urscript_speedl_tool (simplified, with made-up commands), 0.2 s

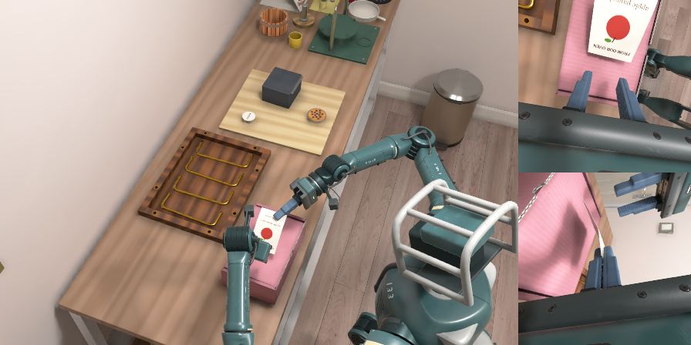R 57 1265 882, -76 34 -55, -18 -93 -33, 0. L -11 1268 768, 16 91 39, 93 0 -37, 35. Base. Camera 1436, 0 77 63, 100 0 0

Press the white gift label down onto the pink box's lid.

right: speedl(in_tool([0.019, -0.044, 0.034, 0.00, 0.00, 0.00]), a=5)
right: rq_move(255)
left: speedl(in_tool([0.003, 0.001, 0.007, 0.00, 0.00, 0.00]), a=5)
left: rq_move(174)
set_base([0.000, 0.000, 0.00])
